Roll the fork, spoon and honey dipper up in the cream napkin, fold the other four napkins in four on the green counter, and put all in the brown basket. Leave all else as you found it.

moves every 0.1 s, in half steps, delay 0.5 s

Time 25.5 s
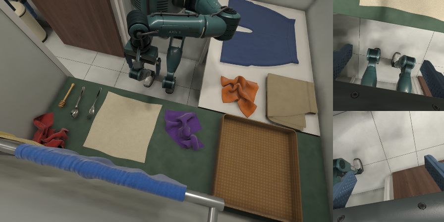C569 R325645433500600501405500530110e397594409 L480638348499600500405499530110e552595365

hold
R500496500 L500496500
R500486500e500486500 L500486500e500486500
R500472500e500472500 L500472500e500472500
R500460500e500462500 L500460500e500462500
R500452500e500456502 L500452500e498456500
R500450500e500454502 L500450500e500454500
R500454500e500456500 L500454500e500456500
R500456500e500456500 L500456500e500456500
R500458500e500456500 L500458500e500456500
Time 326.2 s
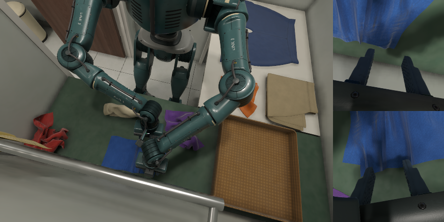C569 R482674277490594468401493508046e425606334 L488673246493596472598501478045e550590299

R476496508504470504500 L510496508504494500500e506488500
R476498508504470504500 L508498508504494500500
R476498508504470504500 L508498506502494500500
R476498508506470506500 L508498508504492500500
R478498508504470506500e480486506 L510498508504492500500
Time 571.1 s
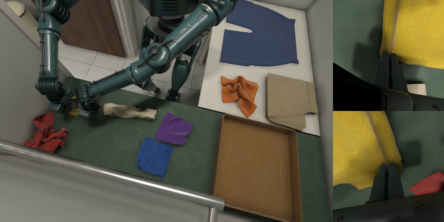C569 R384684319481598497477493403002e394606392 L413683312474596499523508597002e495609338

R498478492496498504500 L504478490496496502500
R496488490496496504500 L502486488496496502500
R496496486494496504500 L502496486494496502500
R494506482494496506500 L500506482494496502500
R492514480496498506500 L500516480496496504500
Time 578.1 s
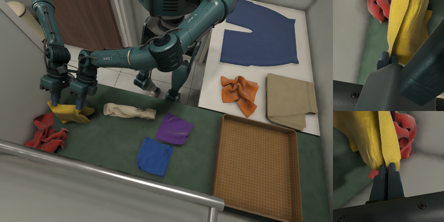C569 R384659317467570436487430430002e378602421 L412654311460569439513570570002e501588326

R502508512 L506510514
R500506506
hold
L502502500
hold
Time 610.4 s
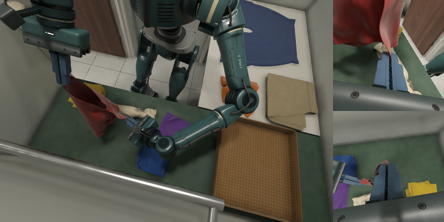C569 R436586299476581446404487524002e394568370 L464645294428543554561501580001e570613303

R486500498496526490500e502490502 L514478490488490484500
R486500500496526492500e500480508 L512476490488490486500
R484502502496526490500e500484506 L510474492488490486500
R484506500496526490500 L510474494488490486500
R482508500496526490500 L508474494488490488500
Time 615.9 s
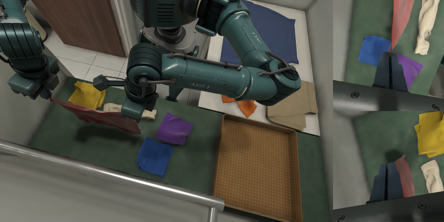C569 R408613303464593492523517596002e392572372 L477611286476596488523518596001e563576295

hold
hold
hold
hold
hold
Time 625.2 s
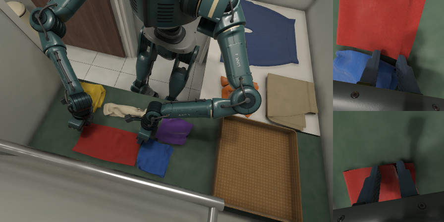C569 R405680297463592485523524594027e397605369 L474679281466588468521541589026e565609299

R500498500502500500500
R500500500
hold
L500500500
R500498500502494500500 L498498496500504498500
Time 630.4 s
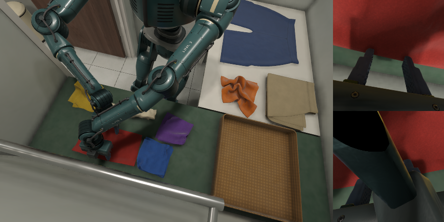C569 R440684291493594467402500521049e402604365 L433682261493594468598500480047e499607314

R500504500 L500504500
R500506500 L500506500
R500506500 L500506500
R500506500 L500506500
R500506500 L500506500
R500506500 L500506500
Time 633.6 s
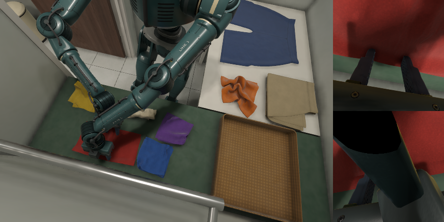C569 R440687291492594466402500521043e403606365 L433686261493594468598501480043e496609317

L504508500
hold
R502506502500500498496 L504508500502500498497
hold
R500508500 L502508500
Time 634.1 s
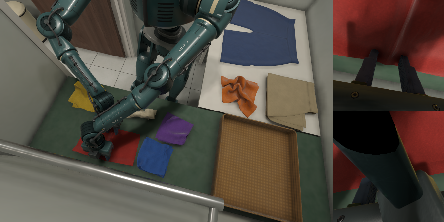C569 R439687291492594467402500522035e403606365 L433686261492594467598501479034e496609317

hold
R500508500500500500495 L502508500500500500495
hold
hold
hold
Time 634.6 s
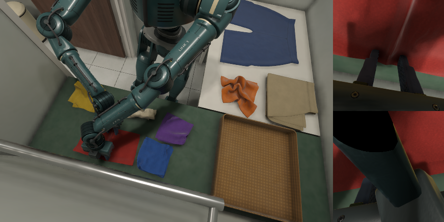C569 R439687291493594466402500522031e403606365 L433686261493594468598500479032e496609318

R500508502502500498497 L504508500500500498496
R500508502502500500497
R502508500502500500495 L502508500502500498495
hold
R500508502500500498496 L502508500500500500496
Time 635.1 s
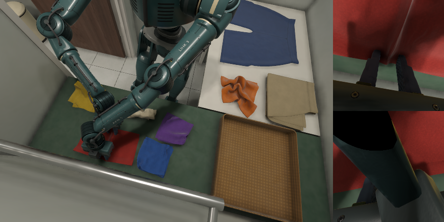C569 R439687291492594466402500522027e403606365 L433686261492594467598501479027e496609317

hold
R500508500502500500495 L502508500500500500495
hold
R500508500500500500495 L502508502502500500494
R500508502500500500495 L502508502502500498494
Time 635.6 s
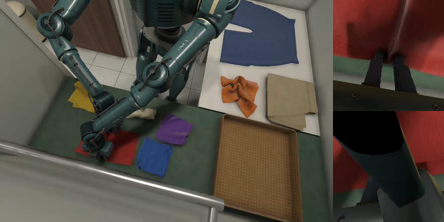C569 R440687291493594466402500522016e403606365 L433686261493594468598500479015e495609318

L504510498
R500510502 L504510500
hold
L506508500
hold
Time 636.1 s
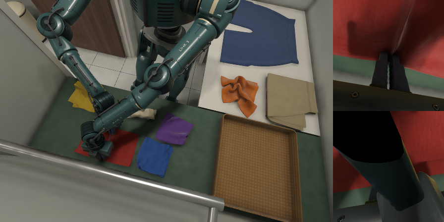C569 R439687291492594466402500522003e403606365 L432686261493594468598501479005e496609318

R500508502
hold
hold
hold
hold
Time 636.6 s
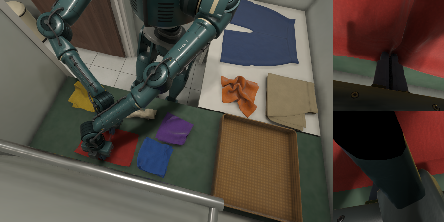C569 R439687291492594466402500522003e403606365 L432686261493594468598500479002e495609318

R500510500
hold
R502508502 L504510500
hold
hold
R500510502 L504508500
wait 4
R502508502
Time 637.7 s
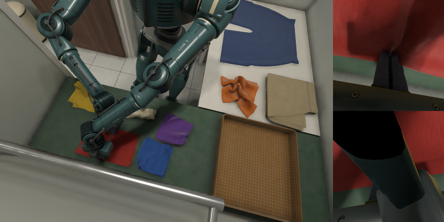C569 R439687291492594466402500522003e403606365 L433686261493594468598500479002e495609318

hold
hold
R500510502
hold
hold
L504510500
R500508502
hold
L504508500
R500510500
hold
hold
R502508502
hold
L504510500
hold
R500510502 L504508500
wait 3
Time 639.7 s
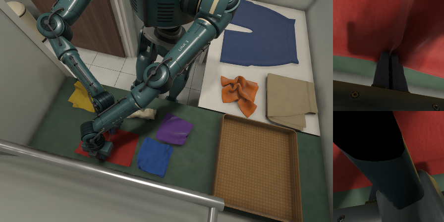C569 R439687291492594466402500522003e403606365 L433686261493594468598500479002e495609318

hold
hold
R502508502
hold
hold
R500510502
hold
hold
hold
L504510500
R502508502
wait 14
R500498502 L504500500
R502486502 L504488500
R502468500 L502472500500500500500
R502454502 L502458502
R500448504 L502452504
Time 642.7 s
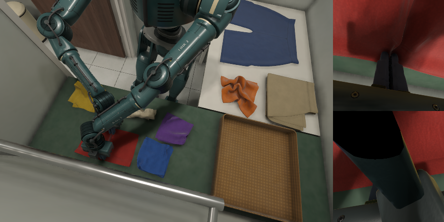C569 R439687291492594466402500522003e403606365 L433686261493594468598500479002e495609318

R500452504502498500500 L502452502502500500500
R500452502504500498500 L502452502
R502452502504500498500e494466496 L502452504504500500500
R502450504504500500500e492466500 L500450504
R500452504e494474500 L500452504504500498500
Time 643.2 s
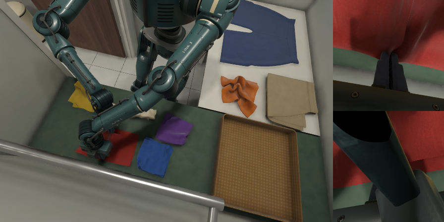C569 R440680291492594466402500522003e400602366 L433679261493594468598500479002e502604310

R500452504502500500500e494472500 L500452502
R500452504502500500500 L502452502
R502452502502500498500 L502452504502500500500
R502452502 L500452502
R500456502502500500500 L500456502
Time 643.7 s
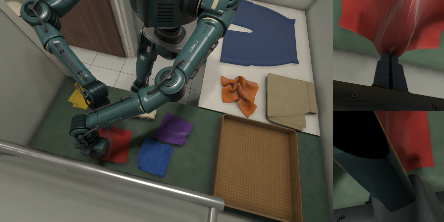C569 R440666292493595469402500521003e398594366 L433665262493595470598500479002e506597306

R500462504 L502464502502500498500e502474498
R502472502502500500500 L500472502
R500482502 L500480502
R500492500 L500492502
R500496500 L500498498
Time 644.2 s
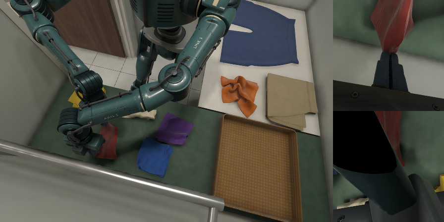C569 R440653293494595470402500521003e396587366 L434652263494596472598500479002e508590304

hold
hold
hold
hold
L500500500
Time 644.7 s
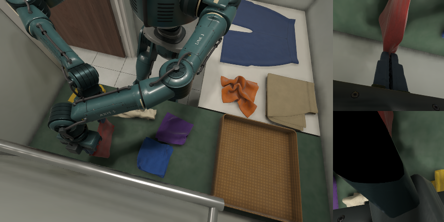C569 R440647293494596471402500521003e396585366 L434646264494596472598500479002e508587304

hold
hold
hold
hold
hold
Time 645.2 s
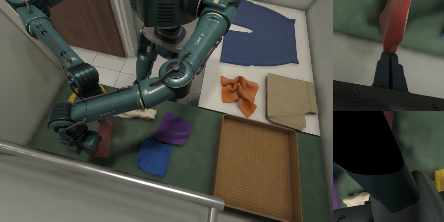C569 R440647293494596471402500521003e396585366 L434646263494596472598500479002e508587304

hold
hold
hold
hold
hold
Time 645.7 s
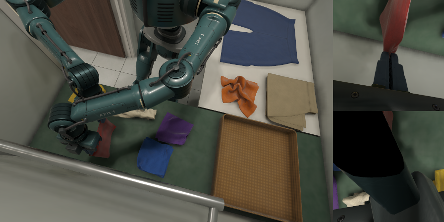C569 R440647293494596471402500521003e396585366 L434646263494596472598500479002e508587304

R474500506500500506500 L474500506500498506500
R448500512502500512500 L446498515502498512500
R426498519504500518500 L426498523504500518500
R420498523504500522500e476478524 L418498523504500524500
R428498521504500526500 L426498519502500526500e466508524
R444498515504500526500 L442498515502500526500
R466500508504500526500 L464498508504500526500
R484508504504500524500 L484508506504500524500
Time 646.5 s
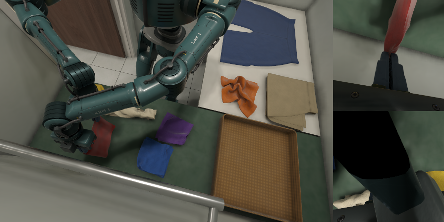C569 R430647296486595473403492521003e393584369 L424646266487596474598508480002e501588308

R506524498504500520500 L504526498504500520500
R524542494504500516500 L524544494504500516500
R540544490502500512500 L540544490502500512500
R550536488500500508500 L550536490502500508500
R556530487500500504500 L556530489
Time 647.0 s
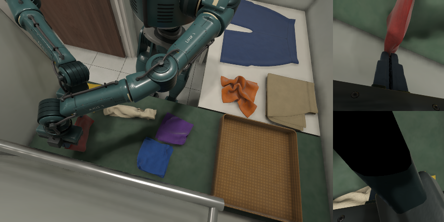C569 R418648299465590476407469520003e392580370 L411646269465591477593531481002e500591309

R558528487500500502500 L558528487502500502500
R556530487 L558532487
R552530488 L554534487e552510488
R550534490 L550534490e544508490
R548536490 L548536490e538510492
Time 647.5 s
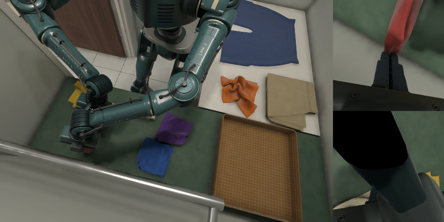C569 R428658296456587477411460520003e404586361 L421656267456587479590540482002e517598300

R546538490498498498500 L546538492498500498500e538516496
R544538490 L544538492e536516498
R542538492498498498500 L540540492498500498500e530514500
R540538492496500498500 L538540492498500498500
R536536492496500498500 L536538492498498498500
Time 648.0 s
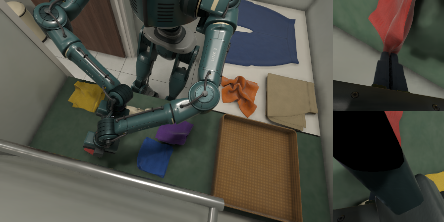C569 R442667293455587478411459520003e416593354 L436665264456587479589541482002e531602297

R534536494 L534536494498498498500
R528532494498498498500 L528532494
R524528494 L522530496498500500500
R516522496 L516522496
R510516498 L512514498
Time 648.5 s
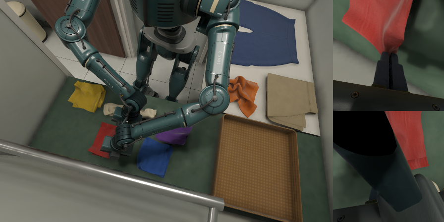C569 R454677291457587475410461520003e427600352 L447676262457587477590539482002e539606297

R504506498498500500500 L506506498
hold
L500500500500500498500
R500500500
hold
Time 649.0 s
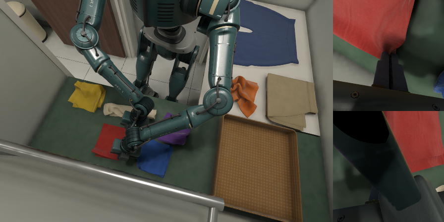C569 R459684290458587474410462520003e434605352 L452683260458587475590538481002e542609297

R500500500500500500507 L500500500500500500508
R502498500
R502496500500500500520 L500498500500500500520
R504492500500500498500 L504492500
R506486500500500496520 L506484498500500500507
R506480500498500492500 L510478498
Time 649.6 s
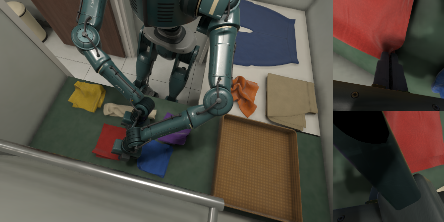C569 R459684290458587473410462520003e434606352 L453683260458588475591538481002e542609297

R508474502498500488504e476478498 L512476500500500500503
R510470504498500488500 L514472502
R510470504498500490500 L516472500
R506476504498500492500 L514476500
R504482502 L512484500
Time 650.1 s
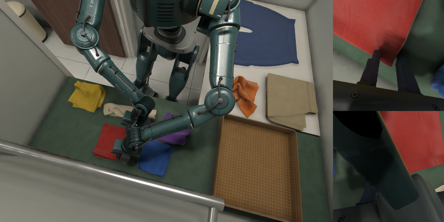C569 R461682290460588473409464520027e432604352 L454680260458588475591538481026e544607297

R502490502500500498500 L504490500
hold
L500500500
hold
R500500502 L502500500500500500503
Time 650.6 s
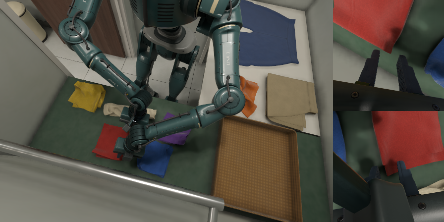C569 R463674291468590471406473521029e426599352 L458674260458588475591538481029e549604296

R500496512500500498500 L508500502502500496500
R496492522500498496500 L516498504502502490507
R492486536500498492500 L524498508504504482500
R488482546500496490500 L530498510506506478505
R488480550500496490500 L534496510506506476500
R490480552500496490500e448482522 L536494510504506476504e494474494
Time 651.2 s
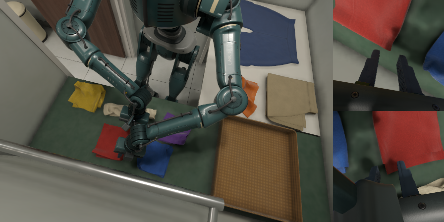C569 R463673291469591471406474521029e425599352 L458673260459588475591537481032e550603296

R490480552500496490500 L536496510504506476500e494478496
R488480552500496490500 L536496508506506476503
R490484546500498492500 L532496508506504478500
R492484538500498492500 L528496508504504482500
R494488530500498494500 L522498506504504486500
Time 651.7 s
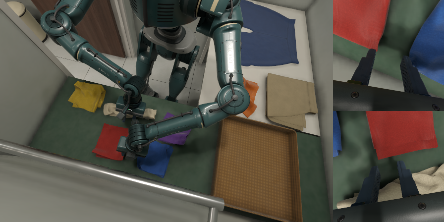C569 R461669302477593470403482518029e411595357 L466672263474595481595521478045e549599295

R496492520500498496500 L514498504502502490500
R498496510 L506498502
L502498500500500498503
hold
hold
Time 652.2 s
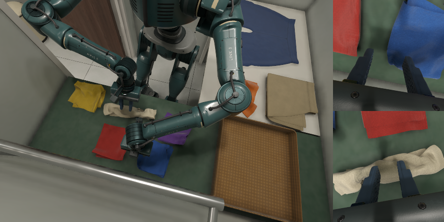C569 R458664315486594468402490515029e400593364 L475671265492599486597504474048e548596294

hold
hold
Re500512502
R502500500e498544510
Re498568518
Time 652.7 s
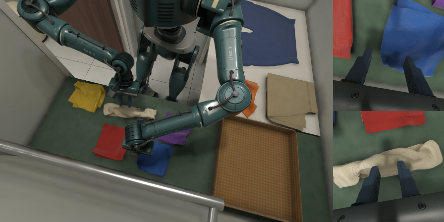C569 R458663317487594468401491514029e399593365 L476671265496599486596500474051e547595294

Re500576522
Re506572522
Re512570522
Re516570524 L500500500
Re522568524
Re524560522
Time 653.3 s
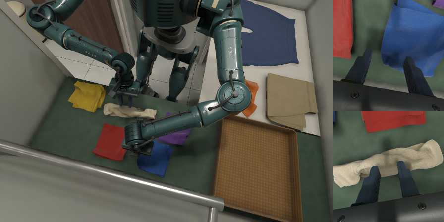C569 R458663317487594469401491514029e399605368 L476671265496599486596500474051e547596294

hold
hold
R500500498
hold
hold
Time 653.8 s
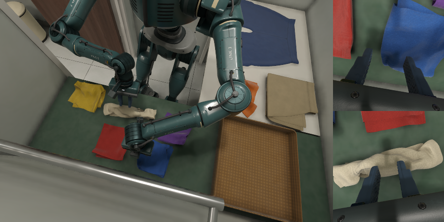C569 R458663317487594469401491514029e403623374 L476671265496599486596500474051e547595294

R492502514502498500500 L500504502500500500497
R480506530 L500506502500500498500
R468510546504496498500 L500510502500500496500
R461512556504494498500 L498510502500500496500
R459512560506492498500 L500512504
R457514562506492500500 L500512504500502496496
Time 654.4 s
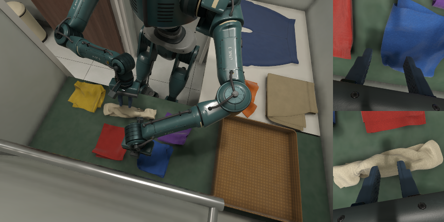C569 R457663318487594469401491514029e403624375 L476671265496599486597500474050e547596294

R457514560506494500500 L500510502
R455516560506494498500 L500508502502500496500
R455514560504492500500 L500508502
R455514560504492500500 L500508502500500498500
R453514558504492500500 L500506500500502498500
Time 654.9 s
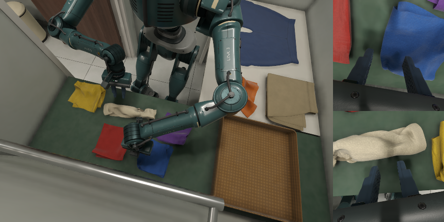C569 R447666332490595472401492508029e391625389 L476674266499599486596497473044e545597294

R449514556504492500500 L500504500500502496497
R449516558506492502500 L500504502
R451516558506492502500 L500504502500500498500
R453516556504492500500 L500506500500500498500
R451518556504492500500 L498506500500500498497
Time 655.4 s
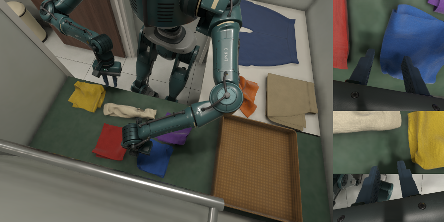C569 R434670349492597475400492500029e380621409 L476676266501599487596495473044e543598294

R453520556504492500500 L500504500500500498500
R457520554504492502500 L500504500500500498500
R458522552500492502500 L500504500500500498500
R460528552498492502500 L500504502
R460532552498492504500 L500504502
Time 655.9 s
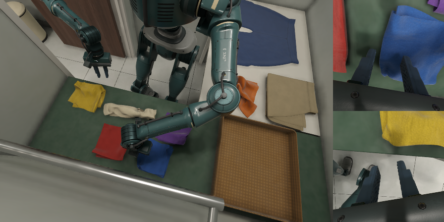C569 R420674365493597479401492492029e374612431 L475677267504599487596493472038e541599295

R462536550496490504500 L500504500
R464540550496490504500 L500504500
R466544550496492504500 L500504500
R468548550494492504500 L500504500
R468552548494492504500 L500504500
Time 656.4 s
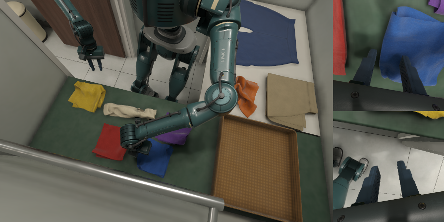C569 R409681379493597478402490484029e374600449 L476678267505599488596491472038e541599295

R472548544496492504500
R476542538498492504500 L500502502
R484532528498494502500
R490524518498498502500 L500502500
R494512508
